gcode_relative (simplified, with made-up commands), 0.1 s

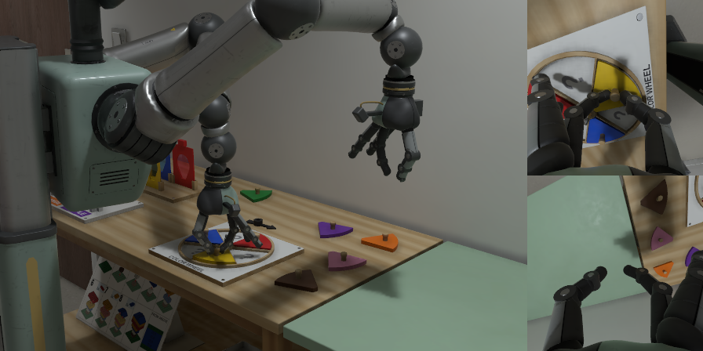R 519 -398 275, 0 0 -100, 0 100 0, 24, tips 0 -21 145, 23 102 130, 0 20 147, -23 102 130. L 293 -76 46, -3 3 -100, -99 11 3, 10, tips 0 15 145, 23 -94 137, 0 -13 147, -23 -87 140. Base. Camera -364 -1404 664, 48 82 -29, 86 -51 0

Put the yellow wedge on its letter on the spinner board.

T2 G91 G1 X0.9 Y0.4 Z-0.9 A0.0 B0.0 C0.0 S0.0
